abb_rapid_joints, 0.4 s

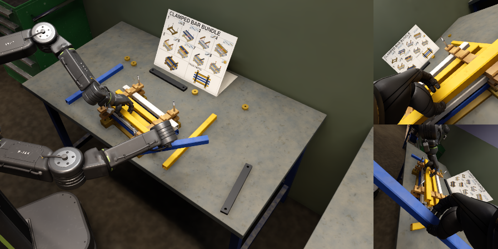R joints 88 47 -92 54 127 -73 -75, 611 -317 204, 0 0 -100, 27 96 0, 20, tips 12 23 104, 20 56 105, 5 56 105, -8 36 47, -19 35 43. L joints 97 3 -118 84 59 -71 111, 569 -37 132, 3 -1 -100, -95 -30 -2, 29, tips 13 -19 104, 20 -60 105, 5 -60 105, -8 -36 47, -18 -35 43. Torso joints 752. Base. Camera 370 -1056 1190, 28 60 -75, 89 -45 -2
T_ROB_R: MoveAbsJ [88.0,47.2,-92.3,53.7,126.7,-73.5,-74.5], vmax, fine, tool0;
T_ROB_R: g_MoveTo 20.1;
T_ROB_R: Set_thumb [12.4,23.5,104.2];
T_ROB_R: Set_index [19.7,56.2,105.0];
T_ROB_R: Set_middle [4.8,56.2,105.1];
T_ROB_R: Set_ring [-8.3,36.3,46.7];
T_ROB_R: Set_little [-18.5,35.3,43.0];
T_ROB_L: MoveAbsJ [96.5,3.0,-117.9,84.2,59.1,-71.3,111.5], vmax, fine, tool0;
T_ROB_L: g_MoveTo 28.5;
T_ROB_L: Set_thumb [13.0,-19.2,103.7];
T_ROB_L: Set_index [20.4,-60.2,104.8];
T_ROB_L: Set_middle [5.3,-60.5,104.6];
T_ROB_L: Set_ring [-8.1,-35.6,46.7];
T_ROB_L: Set_little [-18.3,-35.2,42.8];
Set_torso [751.7];
Set_base [0.0,0.0,0.0];

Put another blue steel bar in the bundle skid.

T_ROB_R: MoveAbsJ [88.4,48.0,-92.7,56.8,126.1,-71.4,-71.3], vmax, fine, tool0;
T_ROB_R: g_MoveTo 5.4;
T_ROB_R: Set_thumb [13.3,40.4,99.0];
T_ROB_R: Set_index [18.7,48.1,102.7];
T_ROB_R: Set_middle [5.0,48.0,102.4];
T_ROB_R: Set_ring [-8.3,36.4,46.5];
T_ROB_R: Set_little [-18.2,35.3,43.0];
T_ROB_L: MoveAbsJ [101.6,14.9,-117.9,96.6,56.6,-66.0,103.7], vmax, fine, tool0;
T_ROB_L: g_MoveTo 31.6;
T_ROB_L: Set_thumb [13.1,-17.1,103.7];
T_ROB_L: Set_index [20.4,-61.2,104.8];
T_ROB_L: Set_middle [5.3,-61.5,104.6];
T_ROB_L: Set_ring [-8.1,-35.1,49.8];
T_ROB_L: Set_little [-18.3,-33.7,44.8];
Set_base [0.0,0.1,0.0];
